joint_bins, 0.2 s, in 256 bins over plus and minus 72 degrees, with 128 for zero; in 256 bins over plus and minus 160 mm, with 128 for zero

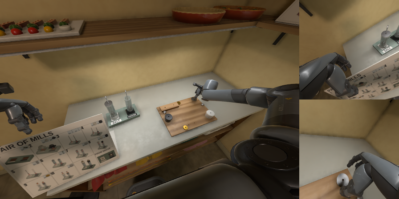R joints 50 82 -90 79 49 -28 97, 602 -573 81, 11 14 -98, 68 -74 -2, 41, tips 17 7 123, 27 85 125, 6 44 75, -13 40 66. L joints 57 115 -55 114 -79 72 -146, 433 355 337, -34 -9 -94, -90 -26 35, 59, tips 17 -9 124, 27 -85 125, 6 -85 125, -16 -85 121. Torso joints 774. Base. Head -16 47. Camera 127 -23 679, 66 -19 -73, -28 -96 0

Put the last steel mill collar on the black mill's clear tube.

127 126 128 124 130 130 127 108 128 128 128 128 128 128 128 128 128 128 128 128 128 128 128 128 128 128 128 159 128 128 128 128 128 128 128 128 128 128 128 128 128 128 128 128 128 128
